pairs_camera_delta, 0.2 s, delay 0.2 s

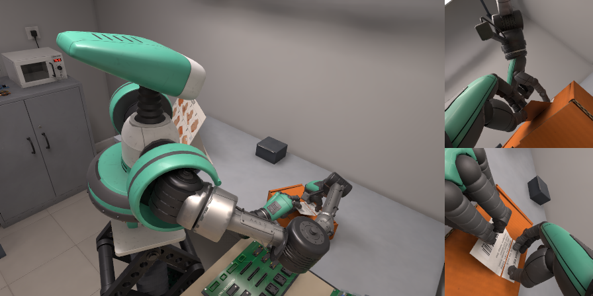R 341 213 1092, 15 78 60, -29 -55 78, 29, tips 14 24 124, 23 67 125, 6 70 125, -10 40 66, -21 39 60. L 267 212 1050, 67 12 73, -52 78 34, 0, tips 15 -37 124, 23 -53 126, 6 -52 125, -10 -43 56, -22 -42 51. Base. Camera 843, 5 -84 -54

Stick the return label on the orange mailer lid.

R: position x=+1 y=+15 z=+6 rotation rx=-1.0 ry=-0.1 rz=+0.0 grip=+3 thumb thumb_x=+2 thumb_y=+2 thumb_z=+1 index index_x=+2 index_y=+9 index_z=+3 middle middle_x=+0 middle_y=+0 middle_z=+0 ring ring_x=+0 ring_y=+0 ring_z=+0 little little_x=+0 little_y=+0 little_z=+0 | L: position x=+2 y=+1 z=+1 rotation rx=-0.1 ry=-0.1 rz=+0.1 grip=+27 thumb thumb_x=-1 thumb_y=+15 thumb_z=+0 index index_x=+0 index_y=-13 index_z=+0 middle middle_x=+0 middle_y=-13 middle_z=+0 ring ring_x=+0 ring_y=+1 ring_z=+5 little little_x=+1 little_y=+2 little_z=+5 | base forward=+0 left=+0 turn_left=+0.0
